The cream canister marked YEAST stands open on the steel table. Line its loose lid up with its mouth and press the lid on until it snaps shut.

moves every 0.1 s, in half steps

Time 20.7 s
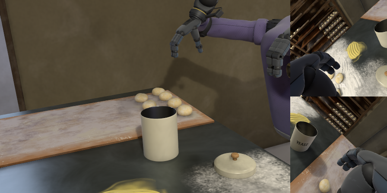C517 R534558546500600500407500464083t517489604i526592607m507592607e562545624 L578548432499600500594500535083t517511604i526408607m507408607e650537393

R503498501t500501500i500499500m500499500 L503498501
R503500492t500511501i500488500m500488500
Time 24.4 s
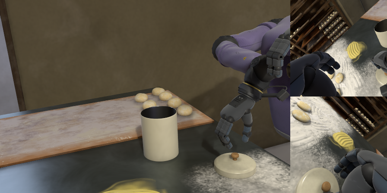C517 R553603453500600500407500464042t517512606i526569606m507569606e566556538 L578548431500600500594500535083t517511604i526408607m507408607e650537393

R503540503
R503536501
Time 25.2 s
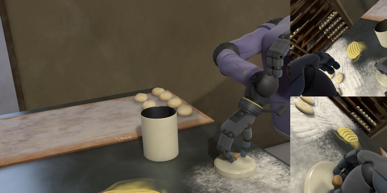C517 R554612453500600500407500464029t517518606i526562606m507562606e567562538 L578548431500600500594500535083t517511604i526408607m507408607e650537393

Rt501517496i500489497m500494499
Rt502527491i500482493m500490497
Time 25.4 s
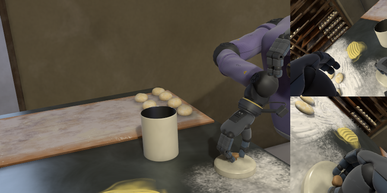C517 R553612453500600500407500464016t517527604i526558606m507558606e567562538 L578548431500600500594500535083t517511604i526408607m507408607e650537393

Rt503530487i500478490m500488496
Rt503524489
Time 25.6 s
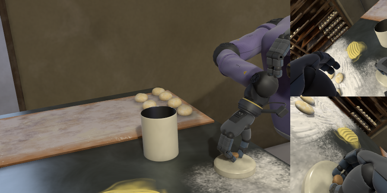C517 R553612453500600500407500464011t518529603i526556605m507556605e567562538 L578548431500600500594500535083t517511604i526408607m507408607e650537393

Rt503524489i500480491m500490497
Rt503525489i500480491m500490497
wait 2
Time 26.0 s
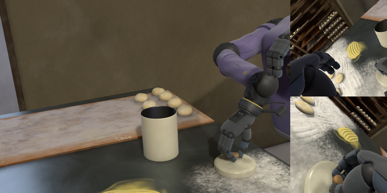C517 R553612453500600500407500464010t518529604i526555605m507555605e567562538 L578548431500600500594500535083t517511604i526408607m507408607e650537393

hold
R501482504
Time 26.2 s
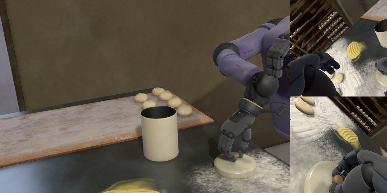C517 R553612453500600500407500464010t518529604i526555605m507555605e567562538 L578548431500600500594500535083t517511604i526408607m507408607e650537393

R501464504
R496444506e496468500
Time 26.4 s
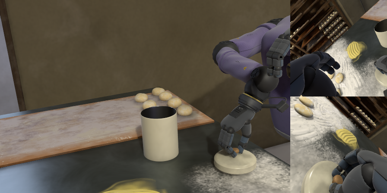C517 R553609453500600500407500464010t518529604i526555605m507555605e567560538 L578548431500600500594500535083t517511604i526408607m507408607e650537393

R489430511e493458503
R479412517
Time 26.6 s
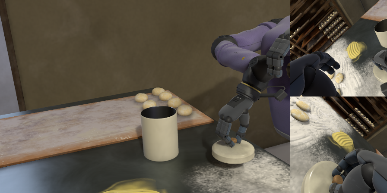C517 R552600454500600500407500464010t518529604i526555605m507555605e566556539 L578548431500600500594500535083t517511604i526408607m507408607e650537393

R468404523
R456406530
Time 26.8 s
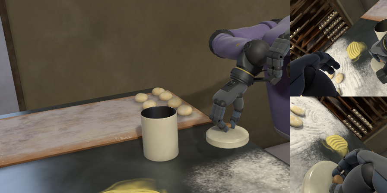C517 R547589457500600500407500464010t518529604i526555605m507555605e564551541 L578548431500600500594500535083t517511604i526408607m507408607e650537393

R443414537e485446529
R433424543e486442535
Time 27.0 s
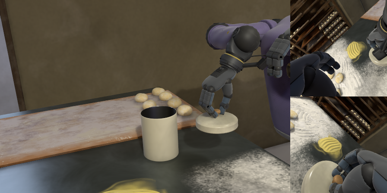C517 R540581461500600500407500464010t518529604i526555605m507555605e562545545 L578548431500600500594500535083t517511604i526408607m507408607e650537393

R426432548e486456535
R421446552
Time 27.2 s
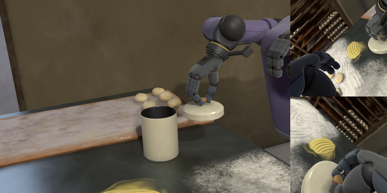C517 R532574466500600500407500464010t518529604i526555605m507555605e561540549 L578548431500600500594500535083t517511604i526408607m507408607e650537393

R415458552
R413474553
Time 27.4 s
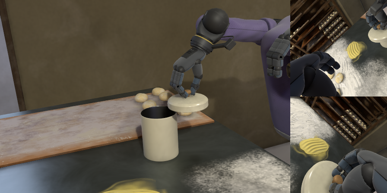C517 R522570471500600500407500464010t518529604i526555605m507555605e559538553 L578548431500600500594500535083t517511604i526408607m507408607e650537393

R417484551
R432496545
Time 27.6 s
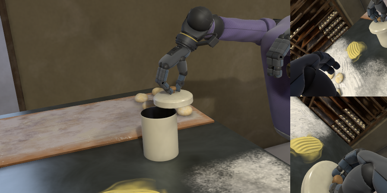C517 R513569476500600500407500464010t518529604i526555605m507555605e558539556 L578548431500600500594500535083t517511604i526408607m507408607e650537393

R445502536
R461504528t501525488
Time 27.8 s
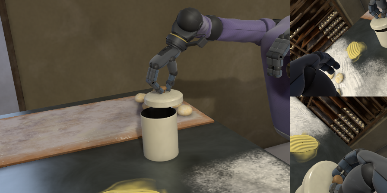C517 R507570480500600500407500464010t518529604i526555605m507555605e557539558 L578548431500600500594500535083t517511604i526408607m507408607e650537393

R475504518
R487502511
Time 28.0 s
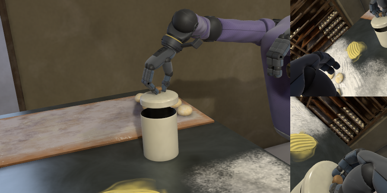C517 R505571481500600500407500464010t518529604i526555605m507555605e556540559 L578548431500600500594500535083t517511604i526408607m507408607e650537393

hold
hold
hold
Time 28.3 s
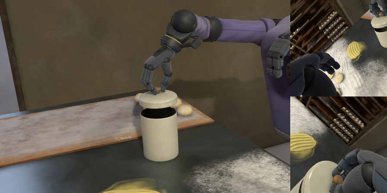C517 R505571481500600500407500464010t518529604i526555605m507555605e556540559 L578548431500600500594500535083t517511604i526408607m507408607e650537393

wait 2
R504496500
hold
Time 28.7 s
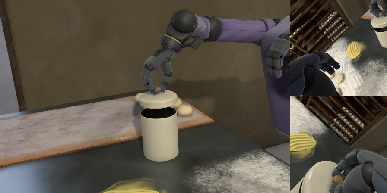C517 R505571481500600500407500464010t518529604i526555605m507555605e556540559 L578548431500600500594500535083t517511604i526408607m507408607e650537393

hold
hold
R501500504
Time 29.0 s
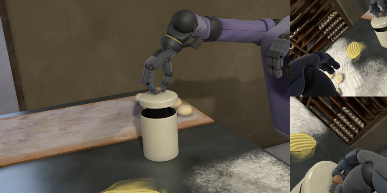C517 R505571481500600500407500464010t518529604i526555605m507555605e556540559 L578548431500600500594500535083t517511604i526408607m507408607e650537393

R501504504
R500508504
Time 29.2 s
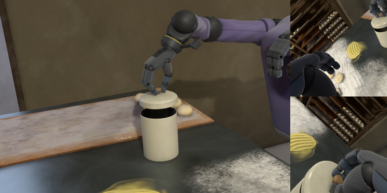C517 R505572481500600500407500464010t518529604i526555605m507555605e556541559 L578548431500600500594500535083t517511604i526408607m507408607e650537393

R500508504
R501508504
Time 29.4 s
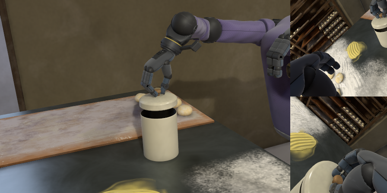C517 R505573481500600500407500464010t518529604i526555605m507555605e556541559 L578548431500600500594500535083t517511604i526408607m507408607e650537393

R501508502
R501508502
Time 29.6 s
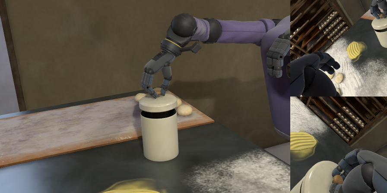C517 R504574481500600500407500464010t518529604i526555605m507555605e556542559 L578548431500600500594500535083t517511604i526408607m507408607e650537393

R503508501
R501508504e501500497
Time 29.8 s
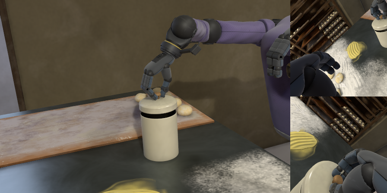C517 R505575481500600500407500464010t518529604i526555605m507555605e556543559 L578548431500600500594500535083t517511604i526408607m507408607e650537393

R501508504
R501506504
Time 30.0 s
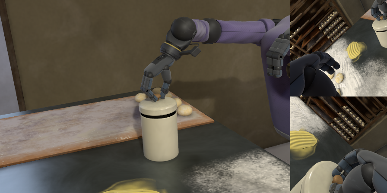C517 R504576481500600500407500464010t518529604i526555605m507555605e556542560 L578548431499600500594500535083t517511604i526408607m507408607e650537393

R503510503
R503508503
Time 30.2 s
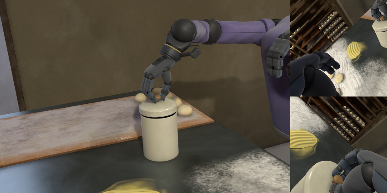C517 R504578481500600500407500464010t518529604i526555605m507555605e556543560 L578548431500600500594500535083t517511604i526408607m507408607e650537393

R503508503
R501508502
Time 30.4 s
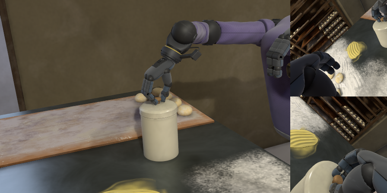C517 R505579481500600500407500464010t518529604i526555605m507555605e556544560 L578548431500600500594500535083t517511604i526408607m507408607e650537393

R501508502
R501508504
